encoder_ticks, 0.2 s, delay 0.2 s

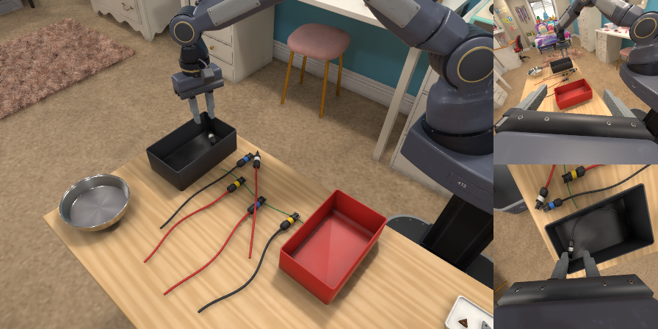R joints 51 43 -4 56 -3 68 53, 396 -646 97, 4 13 -99, 96 -28 1, 29. L joints 4 39 4 90 49 78 41, 467 24 280, -23 -92 -31, -91 31 -26, 110. Torso joints 515. Camera 843 -87 657, -51 -47 -72, -67 74 -1
2631,2541,2004,2689,2015,2827,2652,29,2091,2490,2097,3067,2600,2934,2514,110,515

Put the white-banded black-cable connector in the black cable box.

2646,2435,2019,2759,2069,2902,2661,29,2090,2490,2097,3067,2600,2934,2514,110,515
